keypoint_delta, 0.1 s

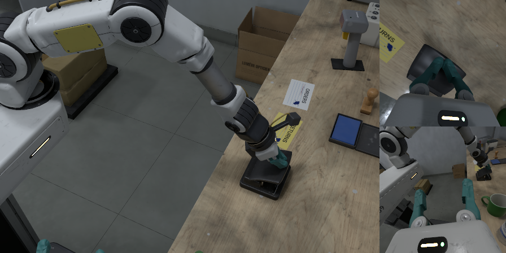R -178 562 261, 19 7 98, 98 0 -19, 72. L 218 780 600, 58 81 -4, -6 0 -100, 0. Camera 864, 0 74 68, 100 1 0

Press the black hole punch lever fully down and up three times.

R500500500500500500500500500 L504516498500500495500500504
